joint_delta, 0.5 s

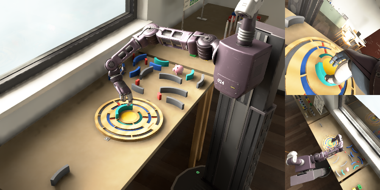R joints 69 83 -100 76 136 -72 -116, 338 -426 874, 0 4 -100, 0 100 4, 34, tips 12 16 104, 20 63 105, 5 62 106, -8 34 55, -18 31 50. Torso joints 693. Base. Camera 1212 613 1847, -57 -60 -56, -74 67 3

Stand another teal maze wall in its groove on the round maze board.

R489561501680414540528501t500500500i500500500m500500500l500501500 B500500500
